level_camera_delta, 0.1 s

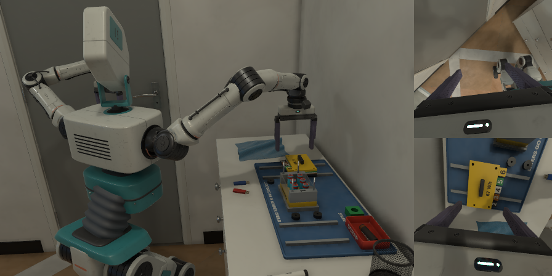R 315 524 1192, 0 100 0, -100 0 -1, 122. L -487 453 1522, 0 100 0, 86 0 -52, 128. Base. Camera 610, -2 37 93, 100 6 0

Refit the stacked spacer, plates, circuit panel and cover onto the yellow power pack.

R500514500500500500500 L500500500 B500500500
